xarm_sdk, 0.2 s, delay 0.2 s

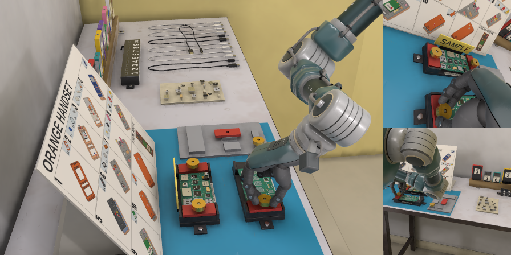R 449 115 45, 1 0 -100, 85 -53 0, 17, tips 15 30 124, 24 60 125, 5 63 125, -10 43 56, -22 42 51. Base. Camera 631 740 616, -7 -84 -54, -100 9 -2
arm.set_servo_cartesian([448.5, 115.0, 45.3, 179.8, -0.4, 57.7])
arm.set_gripper_position(152)
arm.move_thumb(14.5, 29.6, 123.9)
arm.move_index(23.5, 60.5, 125.0)
arm.move_middle(5.5, 63.2, 124.8)
arm.move_ring(-10.1, 42.9, 56.0)
arm.move_little(-21.9, 41.8, 50.6)
base.move(0.0, 0.0, 0.0)

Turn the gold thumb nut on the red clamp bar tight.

arm.set_servo_cartesian([447.9, 115.4, 45.8, 180.2, -0.3, 61.1])
arm.set_gripper_position(169)
arm.move_thumb(14.5, 28.6, 123.9)
arm.move_index(23.6, 61.5, 125.0)
arm.move_middle(5.5, 64.3, 124.8)
arm.move_ring(-10.3, 43.1, 55.9)
arm.move_little(-21.4, 41.3, 51.2)
base.move(0.1, 0.0, 0.0)
